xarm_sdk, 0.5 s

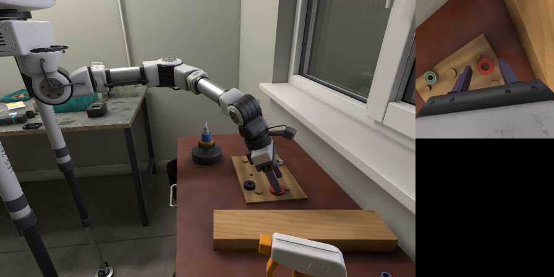R 868 -257 47, 41 -17 -90, -38 -93 0, 59. Base. Camera 616 -787 450, 10 90 -43, 99 -13 -3
arm.set_servo_cartesian([867.5, -257.4, 46.8, 179.7, -26.2, -22.0])
arm.set_gripper_position(460)
base.move(0.0, 0.0, 0.0)

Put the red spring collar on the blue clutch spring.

arm.set_servo_cartesian([868.1, -257.0, 24.9, 179.7, -26.2, -22.1])
arm.set_gripper_position(151)
